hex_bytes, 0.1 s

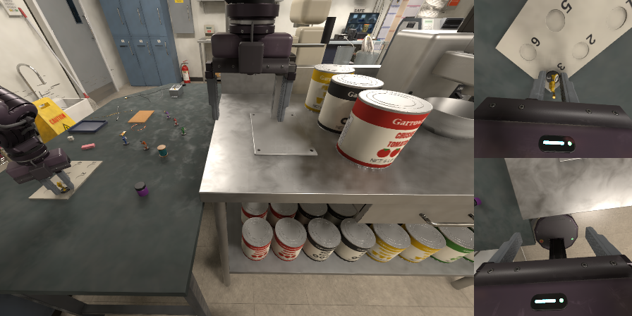R 21 138 302, 0 100 0, 100 0 -5, 110. L -548 417 362, 0 100 0, 77 0 64, 24. Base. Camera 439, 0 63 77, 100 0 0

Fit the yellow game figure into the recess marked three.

800800800800800800000802803806800800800CDD800800800
